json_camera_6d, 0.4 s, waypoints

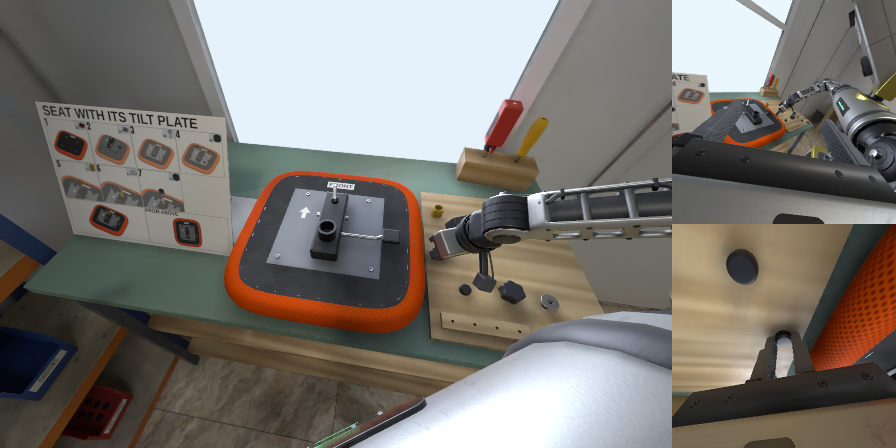R 235 65 584, -9 35 93, -97 18 -16, 21. L -346 33 105, 83 -37 40, 55 51 -66, 110. Base. Head -21 50. Camera 517, 0 -64 -77
{"right": {"position": [0.235, 0.065, 0.584], "rotation": [0.219, 0.922, -0.320, -0.972, 0.178, -0.155], "gripper": 0.021}, "left": {"position": [-0.346, 0.033, 0.105], "rotation": [-0.038, -0.772, -0.635, 0.549, 0.514, -0.659], "gripper": 0.110}, "base": [0.000, 0.000, 0.000], "head": [-0.371, 0.873]}

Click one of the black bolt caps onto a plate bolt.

{"right": {"position": [0.235, 0.058, 0.576], "rotation": [0.219, 0.922, -0.320, -0.972, 0.177, -0.155], "gripper": 0.000}, "left": {"position": [-0.346, 0.033, 0.105], "rotation": [-0.038, -0.772, -0.635, 0.549, 0.514, -0.659], "gripper": 0.110}, "base": [0.000, 0.000, 0.000], "head": [-0.370, 0.873]}
